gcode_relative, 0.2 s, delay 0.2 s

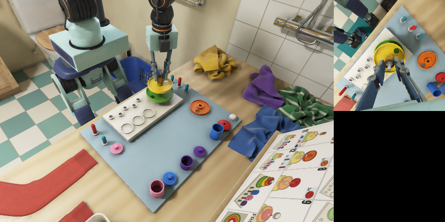R 386 96 148, -1 1 -100, 51 86 0, 26. Base. Camera 839 -351 634, -46 50 -74, 70 71 4

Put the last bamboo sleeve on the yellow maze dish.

G91 G1 X0.0 Y0.0 Z0.0 A0.0 B0.0 C0.0 S0.0
